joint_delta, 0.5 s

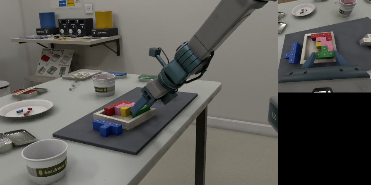R joints -59 53 -65 132 143 19 92, 560 -40 52, 60 -37 -70, -53 -85 0, 64. Torso joints 404. Camera 491 782 344, 9 -95 -29, -100 -8 -3

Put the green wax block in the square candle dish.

R496511497502510508499515 T501
